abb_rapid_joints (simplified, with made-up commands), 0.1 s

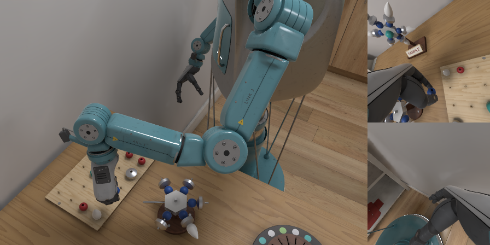R joints -19 26 -16 72 82 -28 3, 195 -227 562, -16 77 -61, 78 -28 -56, 96, tips 15 -12 123, 21 106 124, 4 106 125. L joints 35 37 -18 89 26 -116 94, 461 396 849, -15 -34 -93, -2 -94 35, 7, tips 15 -31 124, 15 -62 125, 6 -45 63. Torso joints 317. Base. Camera 333 858 1598, -7 -67 -74, -99 10 0
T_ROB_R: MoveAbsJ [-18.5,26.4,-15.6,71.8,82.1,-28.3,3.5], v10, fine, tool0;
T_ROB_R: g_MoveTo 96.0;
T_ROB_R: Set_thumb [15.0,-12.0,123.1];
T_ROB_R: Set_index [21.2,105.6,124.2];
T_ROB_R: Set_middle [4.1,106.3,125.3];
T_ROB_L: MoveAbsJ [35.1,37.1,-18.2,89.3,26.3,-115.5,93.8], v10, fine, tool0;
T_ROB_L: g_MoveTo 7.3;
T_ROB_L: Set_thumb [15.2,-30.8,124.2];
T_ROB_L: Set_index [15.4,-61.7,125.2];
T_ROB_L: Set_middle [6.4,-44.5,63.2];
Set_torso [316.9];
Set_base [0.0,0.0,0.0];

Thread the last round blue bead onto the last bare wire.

T_ROB_L: MoveAbsJ [39.5,40.8,-23.1,82.8,35.8,-115.5,87.8], v300, fine, tool0;
T_ROB_L: g_MoveTo 0.0;
T_ROB_L: Set_thumb [16.4,-42.5,121.1];
T_ROB_L: Set_index [17.5,-50.8,122.2];
T_ROB_L: Set_middle [6.4,-44.6,63.2];
Set_base [0.0,-0.1,0.0];
